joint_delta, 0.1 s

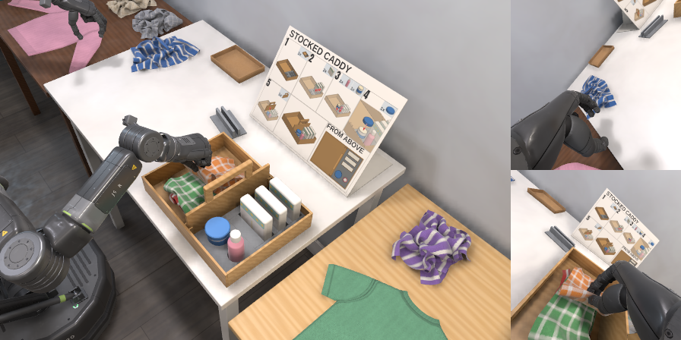R joints 139 87 -114 105 81 -61 20, 509 -462 964, 16 0 -99, 99 0 16, 0, tips 14 37 125, 24 51 126, 7 52 126, -10 43 56, -22 41 51. L joints 117 53 -86 105 85 -74 34, 542 197 1002, 0 0 -100, -94 34 0, 48, tips 15 -15 124, 24 -79 125, 6 -78 125, -10 -40 66, -22 -39 59. Torso joints 178. Base. Camera 148 -1125 1805, 42 50 -76, 78 -63 1

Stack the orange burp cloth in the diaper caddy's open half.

R492543500540474521506500t506541478i494481490m497481488r500500500l500500500 L500500500500500500500499t500500500i500500500m500500500r500500499l500500500 B500500500
